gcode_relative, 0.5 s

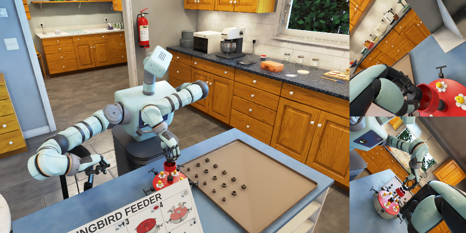R 482 -408 200, -1 42 -91, -1 91 42, 0, tips 18 37 68, 14 40 105, 5 37 63. L 502 -141 160, 2 3 -100, -94 -34 -3, 17, tips 13 -23 104, 19 -55 106, 5 -50 105. Base. Camera 1172 -575 752, -74 50 -45, 57 82 -1

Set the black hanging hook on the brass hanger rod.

T2 G91 G1 X0.5 Y-0.2 Z-3.7 A-0.4 B0.5 C0.0 S1.6
